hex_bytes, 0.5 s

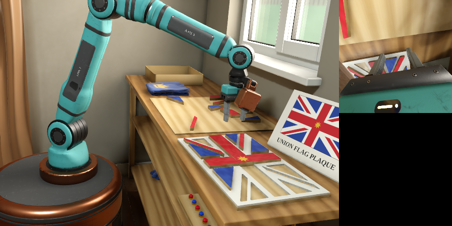R 258 381 1199, 0 100 0, 94 0 33, 59. Camera 1202, 2 30 95, 100 -5 0

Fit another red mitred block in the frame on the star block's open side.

D3FAA580680E7F57D177C
